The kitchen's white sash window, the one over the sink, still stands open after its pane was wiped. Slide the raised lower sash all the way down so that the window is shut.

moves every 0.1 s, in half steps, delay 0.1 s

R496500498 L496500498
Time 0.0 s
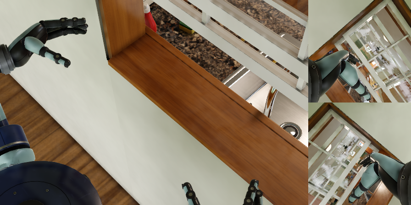C555 R524706345502504600600499499096t515488623i521606624m504606625r487607622e550754263 L452700429598504480480497402096t515512623i521394624m504394625r487393622e367755460

L506502497506500503500t500497501i500503501m500504500r500504500
L523508497515498510500t500493501i500507501m500507500r500507500
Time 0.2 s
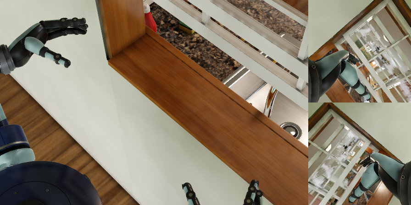C555 R524706345502504600600499499096t515488623i521606624m504606625r487607622e550754263 L452700429598504480480497402096t515512623i521394624m504394625r487393622e367755460

L543516495524496515500t500490501i500510501m500510500r500510500
L559524495530496518500t500489500i500510500m500511500r500510500
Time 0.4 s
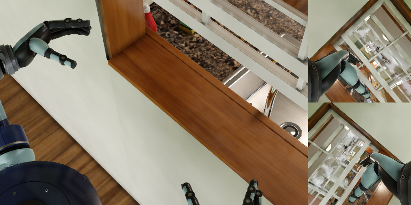C555 R524706345502504600600499499096t515488623i521606624m504606625r487607622e550754263 L455702429598510482481503402092t515507624i521400626m504399625r488399622e369754460

L571530495532496518500t500490500i500510500m500511500r500511500
L579534496534496520500t500490500i500510500m500511500r500511500
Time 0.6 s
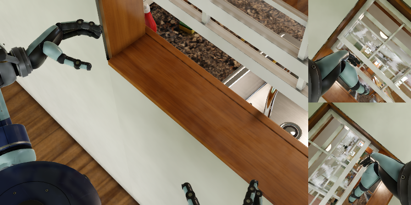C555 R524706345502504600600499498096t515488623i521606624m504606625r487607622e550754263 L462706429597519485482513403078t515500624i521407625m504406625r488406622e373752461

L581534498534496520500t500489500i500510500m500511500r500511500
L581534500532496518500t500489500i500510500m500511500r500511500
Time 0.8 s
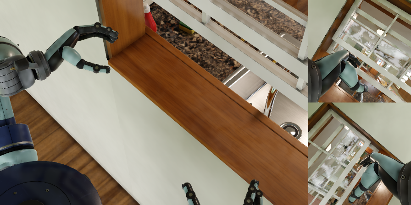C555 R524706345502504600600499498096t515488623i521606624m504606625r487607622e550754263 L471710429595528489482525405066t515494624i521413626m504413625r488413622e378750462

L581532498532496518500t500489500i500511500m500511500r500511500e565488508
L583532500534494520500t500490500i500511500m500511500r500511500e568488507
